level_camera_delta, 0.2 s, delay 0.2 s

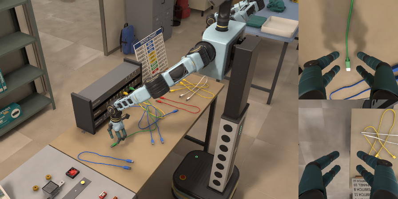R 426 983 1980, 0 100 0, -53 0 -85, 37, tips 19 -27 131, 19 27 131, -19 27 131, -19 -27 131. L -179 1173 1243, 0 100 0, 68 0 -73, 38, tips 18 27 131, 19 -27 131, -19 -27 131, -19 27 131. Base. Camera 1219, 0 59 81, 100 0 0

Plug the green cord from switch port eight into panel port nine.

R500500500500500500501t500500500i500500500m500500500r500500500 L497522500500492500489t500493500i500506500m500508500r500494500 B500500500
